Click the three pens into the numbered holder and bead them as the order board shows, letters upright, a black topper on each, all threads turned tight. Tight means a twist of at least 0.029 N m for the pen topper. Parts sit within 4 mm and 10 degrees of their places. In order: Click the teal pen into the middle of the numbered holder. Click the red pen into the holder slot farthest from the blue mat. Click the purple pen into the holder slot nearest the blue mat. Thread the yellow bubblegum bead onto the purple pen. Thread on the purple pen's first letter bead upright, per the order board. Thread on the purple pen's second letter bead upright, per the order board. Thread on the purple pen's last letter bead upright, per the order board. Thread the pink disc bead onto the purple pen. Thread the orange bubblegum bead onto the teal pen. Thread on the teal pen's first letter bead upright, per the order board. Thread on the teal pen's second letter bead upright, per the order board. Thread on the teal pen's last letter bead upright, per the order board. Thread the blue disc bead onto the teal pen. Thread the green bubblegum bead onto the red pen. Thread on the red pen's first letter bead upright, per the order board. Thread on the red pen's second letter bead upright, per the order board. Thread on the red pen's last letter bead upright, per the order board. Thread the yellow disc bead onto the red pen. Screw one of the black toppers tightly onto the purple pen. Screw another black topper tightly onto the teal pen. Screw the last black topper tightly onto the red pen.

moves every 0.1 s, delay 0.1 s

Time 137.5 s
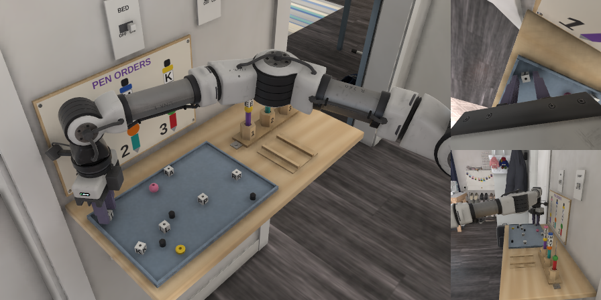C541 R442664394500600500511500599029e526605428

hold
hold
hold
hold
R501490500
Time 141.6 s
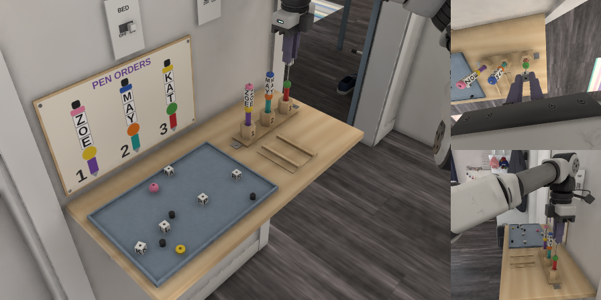C541 R541629488500600500564500577015e628591475

R500529500
R500522500
R500512500
hold
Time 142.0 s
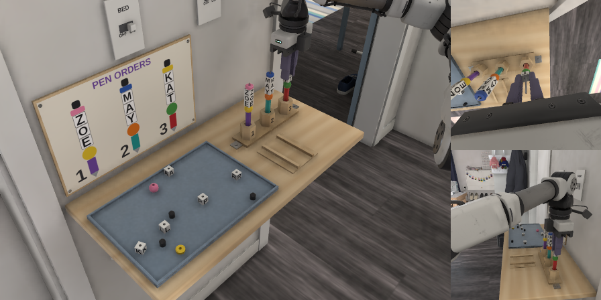C541 R541640488500600500564500577015e629597476

hold
R500502500500500500514
hold
hold
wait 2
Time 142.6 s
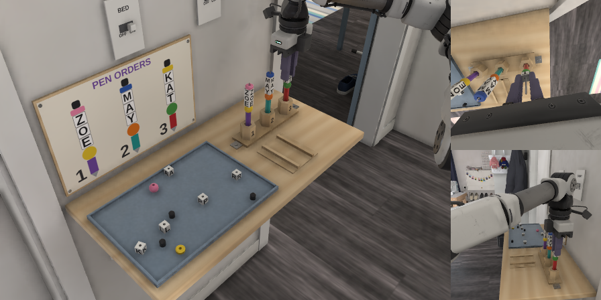C541 R541640488500600500564500577018e629597476

hold
hold
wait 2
R500491500
R500480500
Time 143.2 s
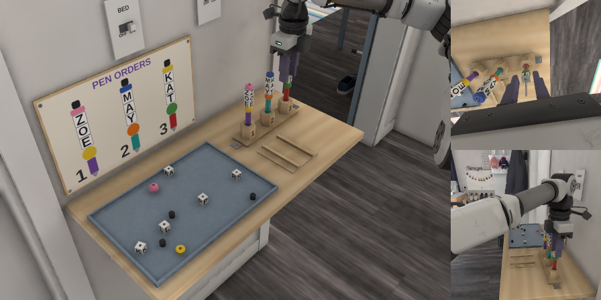C541 R541640488500600500564500577029e629597476

R499466499
R497457498
R488456490
R477462481
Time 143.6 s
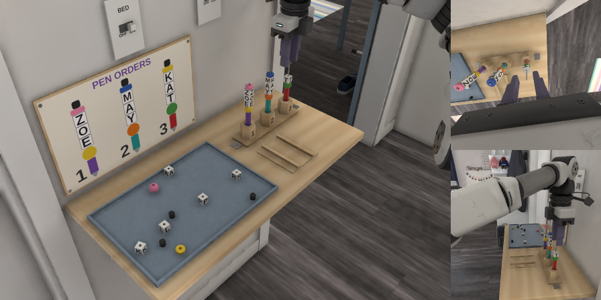C541 R541627488500600500564500577029e627591475

R465477471
R457492463e461485500
R454504460500501500500
R454511461
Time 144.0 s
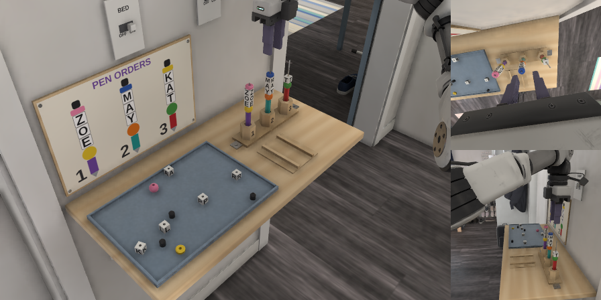C541 R527616476500600500564500577029e613582474

R455518462
R457524463500501500500
R459529464
R460531466
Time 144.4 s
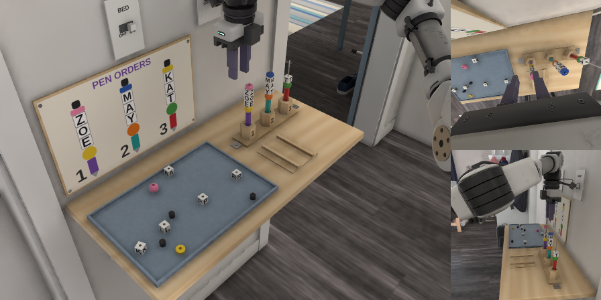C541 R507623459501600500565499576029e594582473

R460532467
R460533466
R460533466500501501500
R461533467
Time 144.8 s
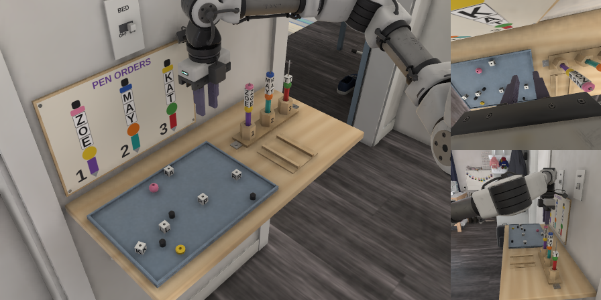C541 R487639442501600500565499576029e570589468

R464530470
R468526473
R477519481
R486512488
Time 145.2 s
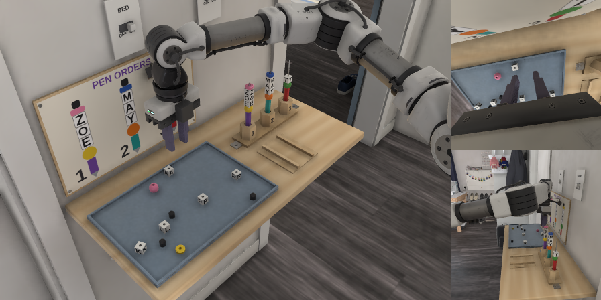C541 R474650430501600501566499575029e557594463

R493506495
hold
hold
hold
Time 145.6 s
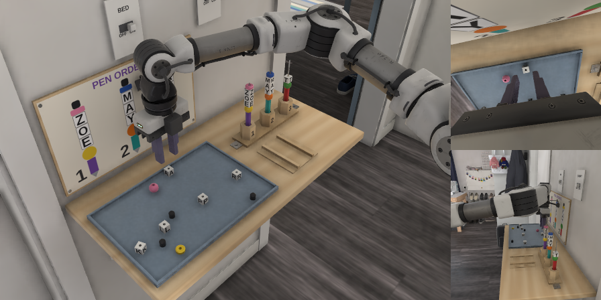C541 R470654427500600501566500575029e553596460

hold
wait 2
R500506500500501500500
R500513500
R500520500
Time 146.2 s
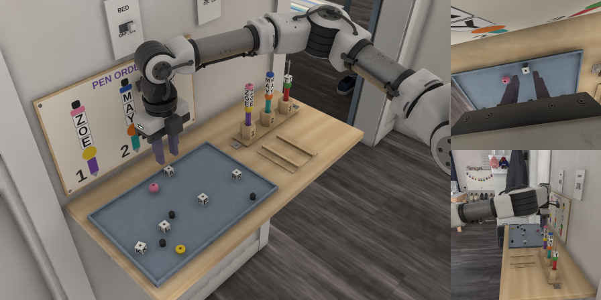C541 R470655427500600501567500575029e553596460

R500522500
R500518500
R500512500
R500507500
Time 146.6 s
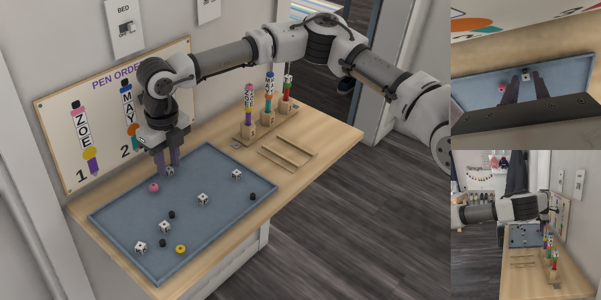C541 R470663427500600501567500575029e553600461

hold
hold
R500500500500500500471
hold
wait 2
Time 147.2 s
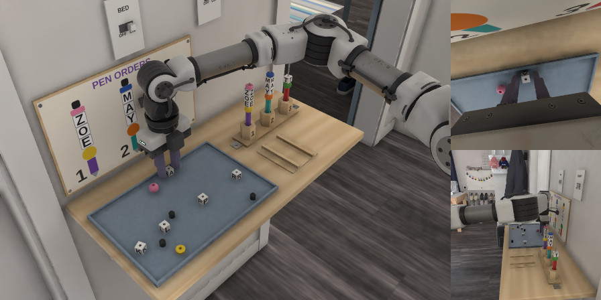C541 R470665427500600500567500575029e553601461

hold
hold
hold
hold
R501490501
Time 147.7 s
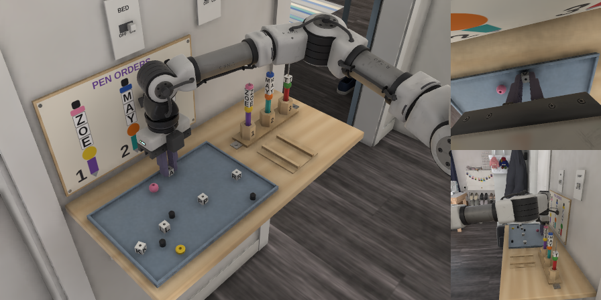C541 R470665427500600500567500575015e553601461

R503480502
R510470508
R519463516
R528459524
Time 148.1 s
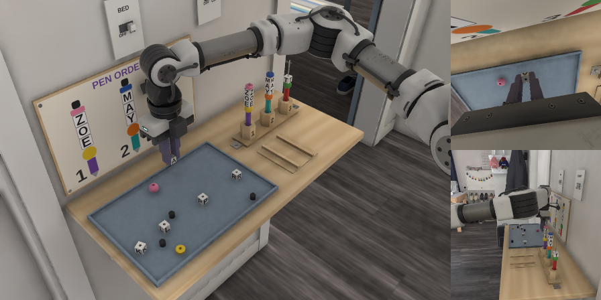C541 R473655430500600501567500575015e555597462

R533460529
R536461531500499499500
R538462532
R539465533500499499500
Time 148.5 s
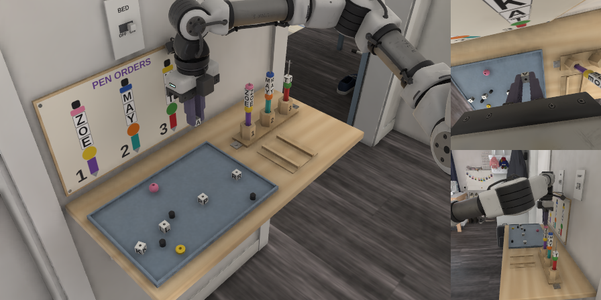C541 R487637442500600501566500575015e571588469

R541470534
R543474536
R544478538500499500500e548492506
R545484539e548495504
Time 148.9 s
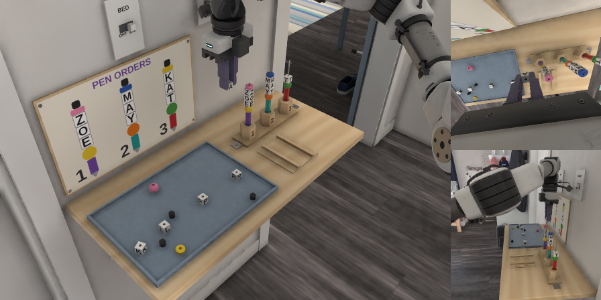C541 R506624457500600501565500576015e590583473

R546489539500499499500
R547494540
R547497540
R543501536
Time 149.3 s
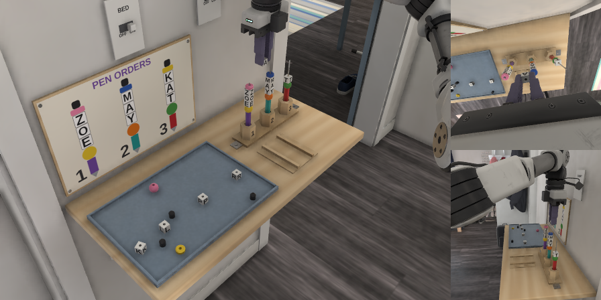C541 R526620475500600500564500577015e611583475

R537504531500499500500
R526504523
R517503515
R508501507
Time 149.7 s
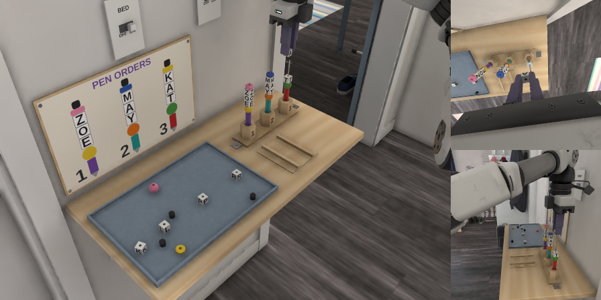C541 R540621487500600500564500577015e625587474

hold
R500500500
hold
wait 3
R500506500
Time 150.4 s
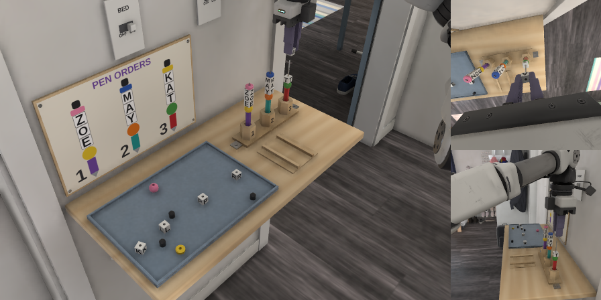C541 R542621488500600500564500577015e627588474

R500511500
R500513500
R500514499
R500519500
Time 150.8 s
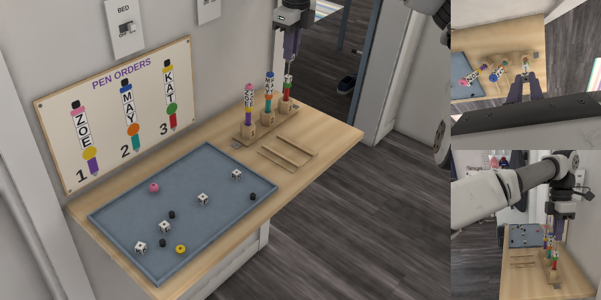C541 R542626488500600500564500577015e628589474

R500524500
R500523500
R500517500
R500509500
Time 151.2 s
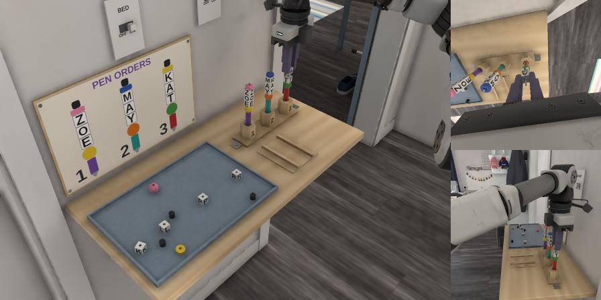C541 R542635488500600500564500577015e629594475

hold
hold
R500500500500500500514
hold
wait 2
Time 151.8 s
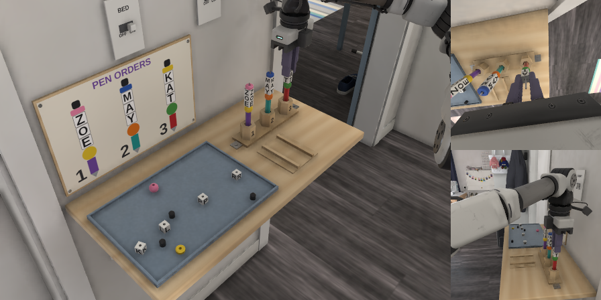C541 R542637488500600500564500577015e629595475

hold
hold
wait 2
R500490500
R500478500
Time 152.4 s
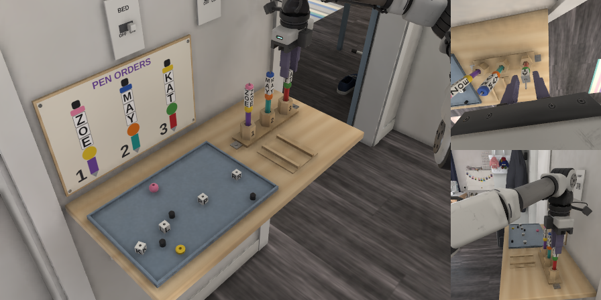C541 R542636488500600500564500577029e629595475

R499463498
R496455494
R486462481500498499500e484475496
R476475466500497499500
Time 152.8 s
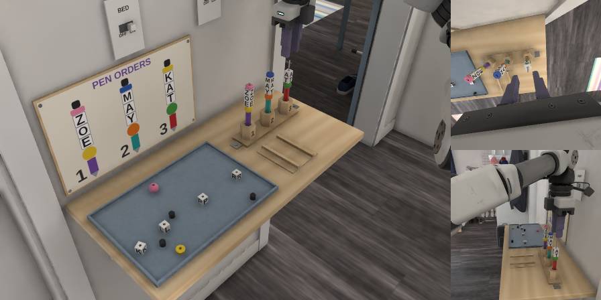C541 R540620486500600500563500577029e627588474

R468491455500496500500
R464504449500496500500
R464513447500495500500
R464518447499495500500
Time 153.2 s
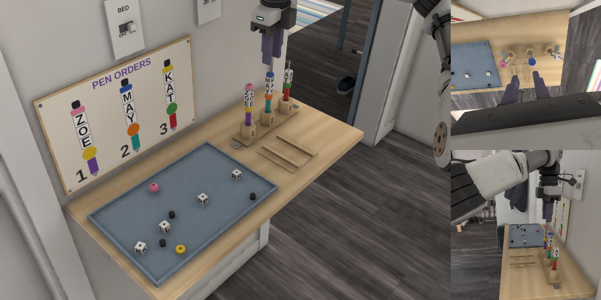C541 R526617466501600501559499581029e614582474

R464520448499496501500e459499499
R464521448500496501500e457498496
R464520448500495501500e453500494
R463520448499495500500
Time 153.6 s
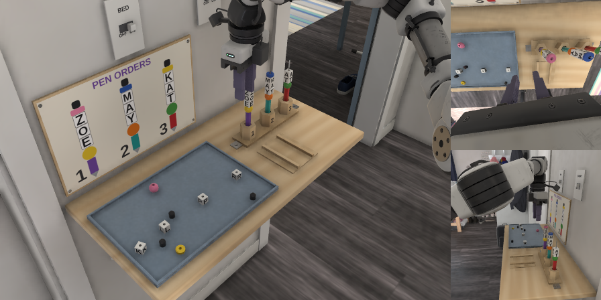C541 R510626443500600501553499585029e596581473

R463520449499495500500
R464521449500495501500
R464520448500496501500
R464520448500496501500
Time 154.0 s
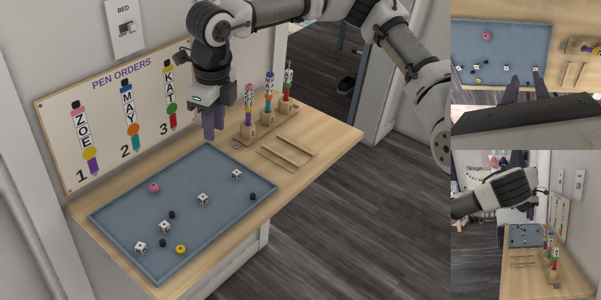C541 R494635420500600501546499589029e573583468

R464520449500495501500
R464520449500495501500
R463520448499495501500
R464520449499496500500
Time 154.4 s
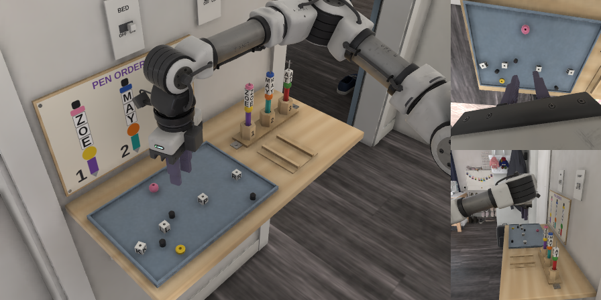C541 R479644397500600501540499592029e551586455

R466519453500496500500
R470517458500496501500
R478512469500497501500
R485508481500498501500
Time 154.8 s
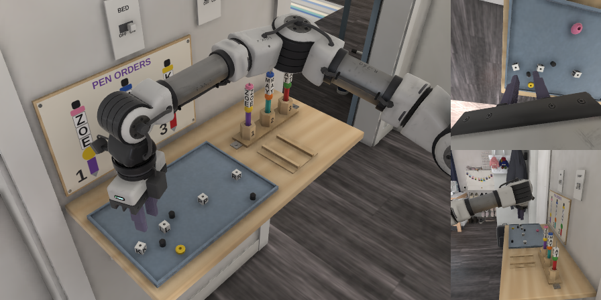C541 R465652377501600500535499594029e534592438

R492503492
hold
hold
hold
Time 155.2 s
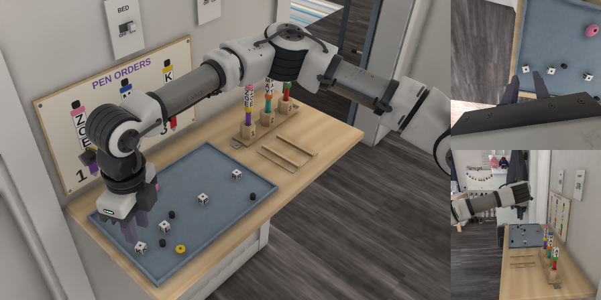C541 R462653374500600500534500594029e530594433

hold
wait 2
R500507500
R500514500
R500520500
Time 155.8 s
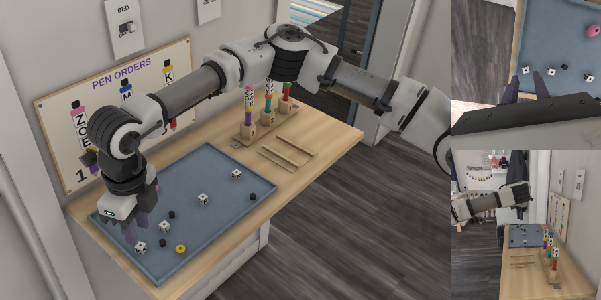C541 R462655374500600500533500594029e530594433

R500522500
R499518500
R500512500
R500506501
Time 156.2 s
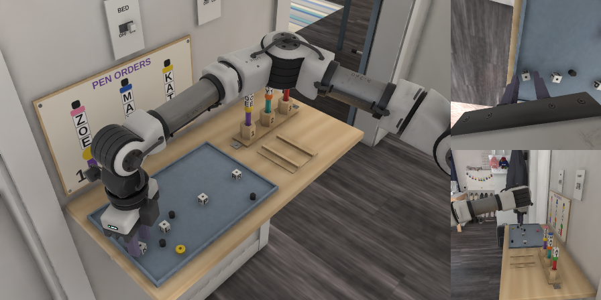C541 R462663374500600500533500594029e529598433

R500502501
hold
R500500500500501500471
hold
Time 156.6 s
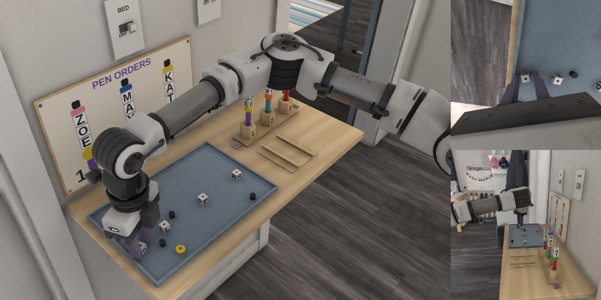C541 R462664374500600500534500594029e529599434

hold
hold
hold
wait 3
R501490501
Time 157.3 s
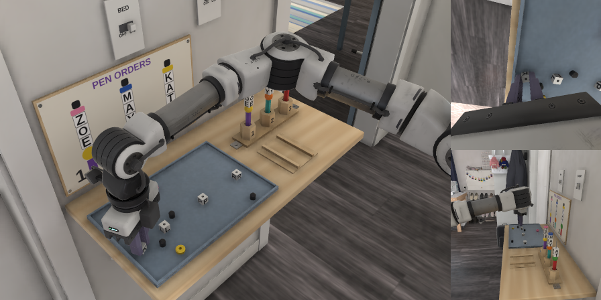C541 R462664374500600500534500594015e529599434

R503479504
R513473515500501500500
R525473529500503500500
R534475540500504500500e535478538
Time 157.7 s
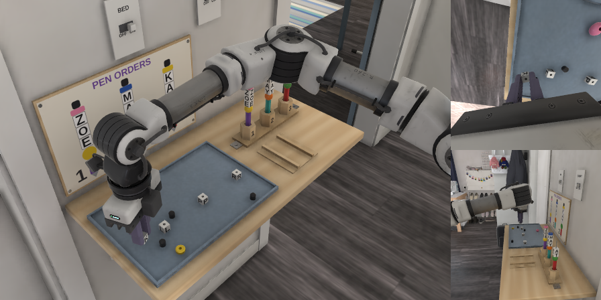C541 R465657377499600501535500594015e532595437

R539477546500504499500e542481541
R541478548500504499500e546485540
R541479548500505499500e549487537
R541479549500505499500e552488533
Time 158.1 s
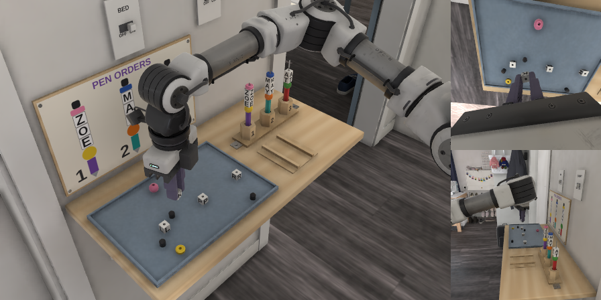C541 R483645398499600500541500591015e555586458

R541480549500504499500
R541481550500504499500
R540481551500505499500
R538482552500505499500
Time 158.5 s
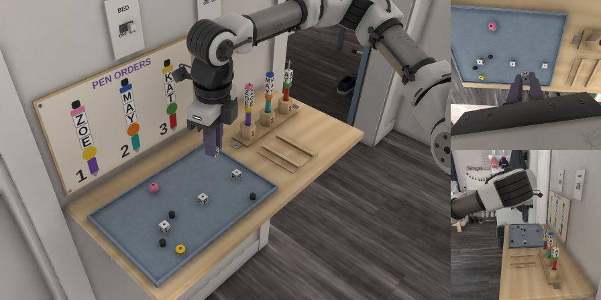C541 R498637417499600500547500588015e573583468

R537483553500504499500
R537484554500504499500
R536485555500505499500
R535487556500505499500e549501502
